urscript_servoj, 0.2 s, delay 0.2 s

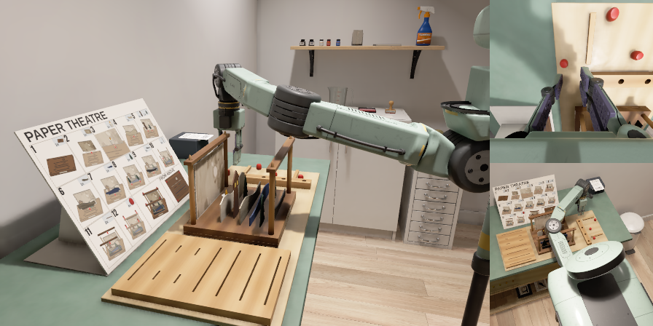R joints -12 104 89 67 77 97 35, 804 -233 895, -1 1 -100, -100 0 1, 30. Torso joints 590. Base. Camera 466 799 1229, 26 -92 -31, -96 -27 0
servoj([-0.2138, 1.8162, 1.5621, 1.1666, 1.3453, 1.6847, 0.6055])
rq_move(190)
set_torso([0.590])
set_base([0.000, 0.000, 0.0000])

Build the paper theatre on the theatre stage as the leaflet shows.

servoj([-0.1522, 1.7832, 1.5915, 1.0853, 1.3783, 1.6528, 0.6326])
set_base([0.000, 0.000, 0.0001])
